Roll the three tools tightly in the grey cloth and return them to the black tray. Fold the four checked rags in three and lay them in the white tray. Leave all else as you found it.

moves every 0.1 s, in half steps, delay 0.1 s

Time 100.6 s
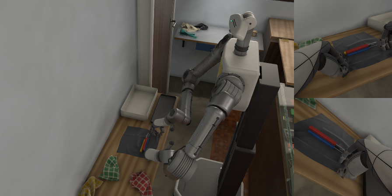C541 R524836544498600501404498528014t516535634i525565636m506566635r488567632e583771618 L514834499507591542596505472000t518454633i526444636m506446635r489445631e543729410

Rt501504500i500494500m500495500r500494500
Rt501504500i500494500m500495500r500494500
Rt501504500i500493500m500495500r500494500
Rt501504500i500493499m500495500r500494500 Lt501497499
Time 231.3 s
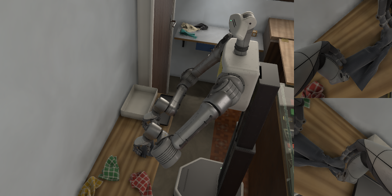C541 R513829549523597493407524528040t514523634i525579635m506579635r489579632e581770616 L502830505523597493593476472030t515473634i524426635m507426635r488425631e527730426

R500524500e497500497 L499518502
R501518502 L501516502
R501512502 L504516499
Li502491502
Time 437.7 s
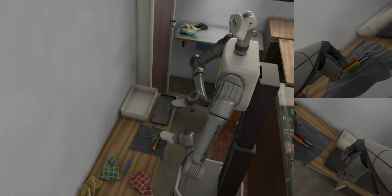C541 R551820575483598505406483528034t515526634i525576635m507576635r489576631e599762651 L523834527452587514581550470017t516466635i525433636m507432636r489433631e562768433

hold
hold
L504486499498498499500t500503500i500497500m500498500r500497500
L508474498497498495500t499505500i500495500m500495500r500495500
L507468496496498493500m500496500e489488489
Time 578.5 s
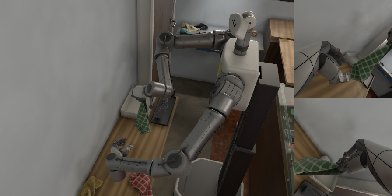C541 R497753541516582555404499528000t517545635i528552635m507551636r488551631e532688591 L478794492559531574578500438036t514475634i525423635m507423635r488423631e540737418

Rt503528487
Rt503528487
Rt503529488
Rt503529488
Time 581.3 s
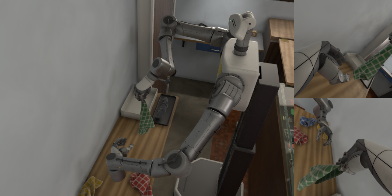C541 R498750536490599513421500439000t518545635i528551635m507552637r488551631e540681631 L478794492559531575578500438036t514475634i525423635m507423635r488423631e540737417

R501494498489470489500t503528488
R501494498489472489500t503528488
R501496498491474488500t503528487
R501496498491476490500t503528487
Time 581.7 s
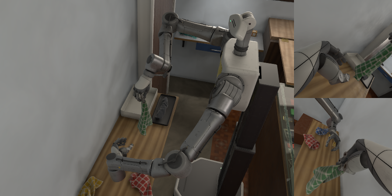C541 R498750535496600503437500422000t518545635i528551635m507553637r488551631e542678636 L478794492559531575578500438036t514475634i525423635m507423635r488423631e540737417

R501494498494478491500t503528487
R502496499494482491500t503528487
R502496499496484493500t503528488
R502496501496486493500t503528488
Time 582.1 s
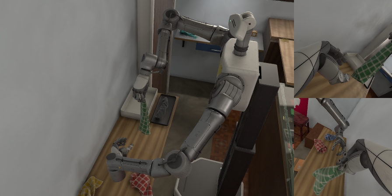C541 R498749533503600498451500413000t518545635i528551635m507553637r488551631e543673635 L478794492559531575578500438036t514475634i525423635m507423635r488423631e540737417

R504496499497490495500t503528487
R504496499497492497500t503528487e497490490
Rt503528487
Rt503528488
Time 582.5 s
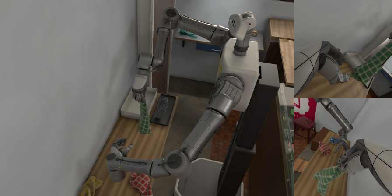C541 R498749533508600496458499409000t518545635i528551635m507553637r488551631e542670633 L478795492559531574578500438036t514475634i525423635m507423635r488423631e540737417

Rt503528488
Rt503528488
Rt503528487
Rt503528487
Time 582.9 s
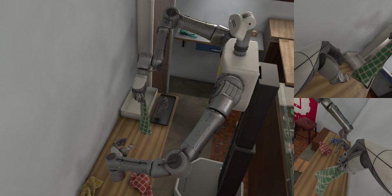C541 R498749533508600496459499409000t518545635i528551635m507553637r488551631e542670633 L478794492559531574578500438036t514475634i525423635m507423635r488423631e540737417

Rt503528487
Rt503527487
Rt503527488
Rt503528488
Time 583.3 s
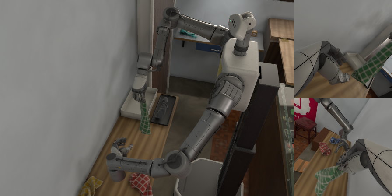C541 R498749533508600496459499409000t518545635i528551635m507553637r488551631e542670633 L478794492559531574578500438036t514475634i525423635m507423635r488423631e540737417

Rt503528488
Rt503528488
Rt503528487
Rt503528487
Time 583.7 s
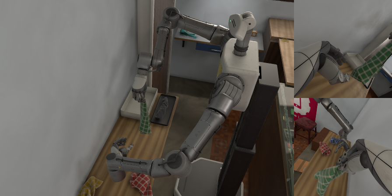C541 R498749533508600496459499409000t518545635i528551635m507553637r488551631e542670633 L478794492559531574578500438036t514475634i525423635m507423635r488423631e540737417

Rt503528487
Rt503528488
Rt503528488
Rt503528488
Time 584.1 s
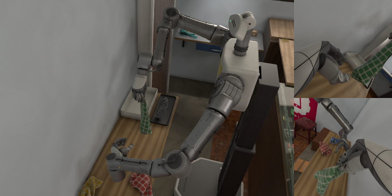C541 R498749533508600496459499409000t518545635i528551635m507553637r488551631e542670633 L478794492559531574578500438036t514475634i525423635m507423635r488423631e540737417

Rt503528487
Rt503527487
Rt503527487
Rt503528488
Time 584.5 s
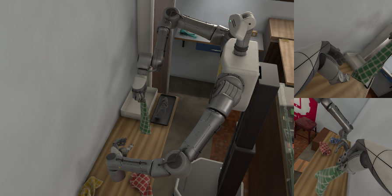C541 R498749533508600496459499409000t518545635i528551635m507553637r488551631e542670633 L478794492559531575578500438036t514475634i525423635m507423635r488423631e540737417

Rt503528488
Rt503528488
R502498501501502504500t503528488
R503498503504502509500t503528487
R505498503507502513500t503528487
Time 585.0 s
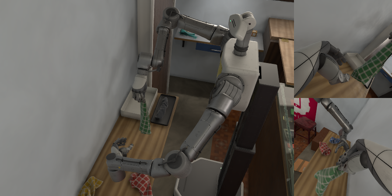C541 R498749533507600496458499409000t518545635i528551635m507553637r488551631e542670633 L478794492559531574578500438036t514475634i525423635m507423635r488423631e540737417

R507498502508504516500t503528487
R504500501507506519500t503527488
R504500501509506520500t503527488
R503500503512506522500t503527488
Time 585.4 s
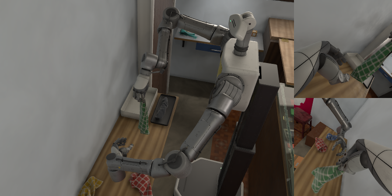C541 R498749534493600503455500411000t518545635i528551635m507553637r488551631e542672634 L478794492559531574578500438036t514475634i525423635m507423635r488423631e540737417

R503498503513506526500t503527488
R504498501513506527500t503527488
R504500501515508527500t503527488
R502500501516508529500t503527488
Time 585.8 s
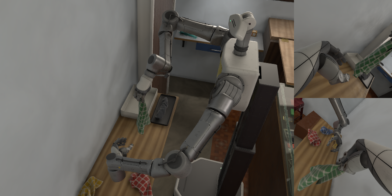C541 R497749534478597512451500413000t518546635i528552635m507553637r488551631e542675633 L478794492559531574578500438036t514475634i525423635m507423635r488423631e540737417

R502500501518508528500t503527488
R502500501518508528500t503527488
R502500501518508530500t503527488e485504458
R502502501520510530500t503527488
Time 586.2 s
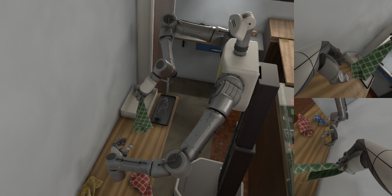C541 R496749535459588526446500416000t518546635i529552635m507552636r488551631e539678628 L478794492559531574578500438036t514475634i525423635m507423635r488423631e540737417

R502502499522510529500t503527488
R500502500522510529500t503527488
R501502502522508529500t503527488
R501502502522508527500t503527488
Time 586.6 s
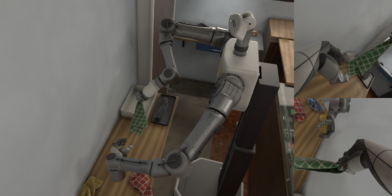C541 R495749535444572542440500420000t518546635i529552635m507552636r488551631e535679617 L478794492559531574578500438036t514475634i525423635m507423635r488423631e540737417

R501502502521508525500t503527488e490504439
R501502502521508525500t503527488
R501502502521508523500t503527488
R501502502520508522500t503527488
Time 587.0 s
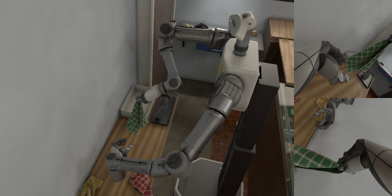C541 R494749536435552555435499424000t518546635i529552635m507552636r488551631e533681605 L478794492559531574578500438036t514475634i525423635m507423635r488423631e540737417

R501502502520508520500t503527488
R501500502518508520500t503527488e497506451
R501500502517506518500t503527488
R502502501514504515500t503527488
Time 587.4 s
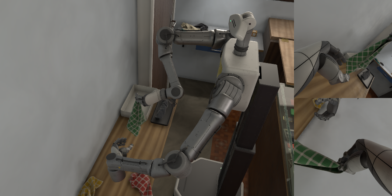C541 R493748537432533565431500428000t518546635i529552635m507552636r488551631e532683595 L478795492559531574578500438036t514475634i525423635m507423635r488423631e540737417

R502502501511504511500t503527488
R501500502508504508500t503527488
R501500502508504506500t503527488
R502500501505502505500t503527488
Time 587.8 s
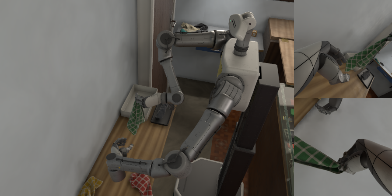C541 R493748537432521570428500430000t518546635i529552635m507552636r488551631e532685589 L478795492559531574578500438036t514475634i525423635m507423635r488423631e540737417

Rt503527488
Rt503527488
Rt503527488
Rt503527488
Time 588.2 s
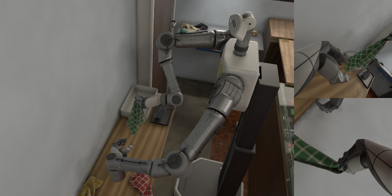C541 R492748537432517571428500431000t518546635i529552635m507552636r488551631e532685587 L478794492559531574578500438036t514475634i525423635m507423635r488423631e540737417

Rt503527488
Rt503527488
Rt503527488
Rt503527488
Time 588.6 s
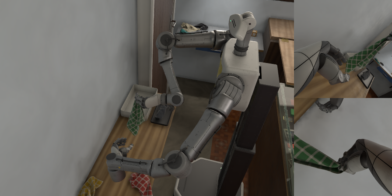C541 R492748537432518571428500431000t518546635i529552635m507552636r488551631e532685587 L478794492559531574578500438036t514475634i525423635m507423635r488423631e540737417

Rt503527488
Rt503527488
Rt503527488
Rt503527488
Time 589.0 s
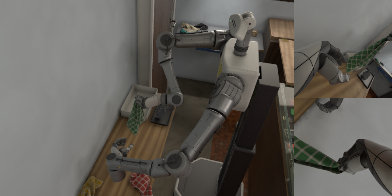C541 R492748537432518571428500431000t518546635i529552635m507552636r488551631e532685587 L478794492559531575578500438036t514475634i525423635m507423635r488423631e540737417

Rt503527488
Rt503527488
Rt503527488
Rt503527488
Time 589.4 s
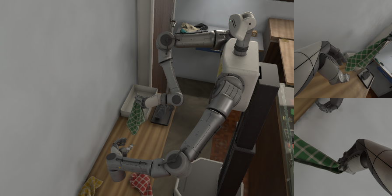C541 R492748537432518571428500431000t518546635i529552635m507552636r488551631e532685587 L478794492559531575578500438036t514475634i525423635m507423635r488423631e540737417

Rt503527488
Rt503527488
Rt503527488
Rt503527488
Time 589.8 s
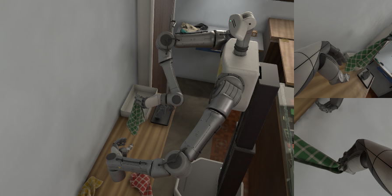C541 R492748537432518571428500431000t518546635i529552635m507552636r488551631e532685587 L478794492559531574578500438036t514475634i525423635m507423635r488423631e540737417

Rt503527488
Rt503527488
Rt503527488
Rt503527488
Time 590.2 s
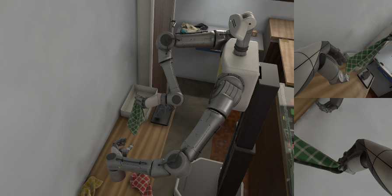C541 R492748537432518571428500431000t518546635i529552635m507552636r488551631e532685587 L478794492559531575578500438036t514475634i525423635m507423635r488423631e540737417

Rt503527488
Rt503527488
R507488502498496499500t503527488 L505496503503500497500
R509474504495492495500t503527488 L508494506507498494500
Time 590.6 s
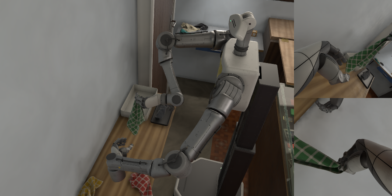C541 R492748537432518571428500431000t518546635i529552635m507552636r488551631e532685587 L478794492559531574578500438036t514475634i525423635m507423635r488423631e540737417

R510462506492488492500t503527488 L509492510509498494500e507522513
R512456505491484488500t503527488 L509490512511498493500e510530514
R514448505488482487500t503527488e507442552 L511490511514496490500e512532515
R514442505488480485500t503527488e512438561 L514490513515496488500e517536516
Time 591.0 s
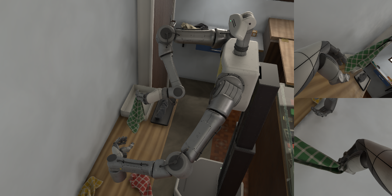C541 R494742537427526563434500425000t518546635i529552635m507552636r488551631e532677595 L479793493559523577579500439036t514475634i525423635m507423635r488423631e542741418

R514438505487480483500t503527488e516438570 L514490515517496487500e518540520
R516434504487478481500t503527488e522440577 L515490517517496487500e520542522
R514430507486476479500t503527488e530438583 L513488517519496487500e521542523
R514430507488476478500t503527488e537440585 L515488517519496487500e523542525
